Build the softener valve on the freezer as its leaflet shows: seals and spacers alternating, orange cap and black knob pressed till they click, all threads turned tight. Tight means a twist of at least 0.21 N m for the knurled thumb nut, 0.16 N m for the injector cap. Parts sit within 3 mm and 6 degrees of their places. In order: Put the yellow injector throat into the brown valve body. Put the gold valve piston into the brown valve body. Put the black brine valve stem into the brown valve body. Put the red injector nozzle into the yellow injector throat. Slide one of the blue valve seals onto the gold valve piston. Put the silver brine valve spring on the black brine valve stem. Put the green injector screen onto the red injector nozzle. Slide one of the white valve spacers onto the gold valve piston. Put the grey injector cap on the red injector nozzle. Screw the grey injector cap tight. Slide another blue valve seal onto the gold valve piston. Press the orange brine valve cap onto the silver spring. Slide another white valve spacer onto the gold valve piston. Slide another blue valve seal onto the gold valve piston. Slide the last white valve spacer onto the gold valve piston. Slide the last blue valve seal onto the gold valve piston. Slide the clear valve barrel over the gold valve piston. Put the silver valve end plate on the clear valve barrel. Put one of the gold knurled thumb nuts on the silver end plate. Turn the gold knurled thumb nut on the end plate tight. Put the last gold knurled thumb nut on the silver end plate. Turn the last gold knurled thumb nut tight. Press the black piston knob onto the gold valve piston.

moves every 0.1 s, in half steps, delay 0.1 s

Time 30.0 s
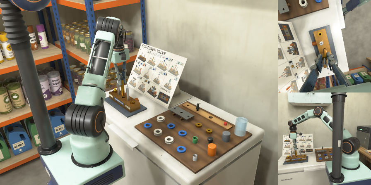C528 R466656587500600500419500442019e464563503

hold
R500498500
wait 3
R500510500501500498500
R500522500
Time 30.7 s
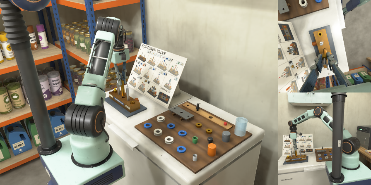C528 R466656587500600500418500442019e464563503

R498522499
R501516498
R501520498
R500526500
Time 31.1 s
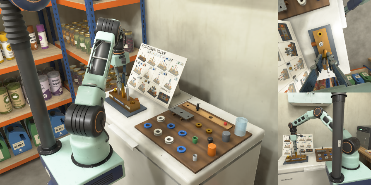C528 R466661587501600501418501442019e464564504

R500524500
R500516500
R500508500
hold
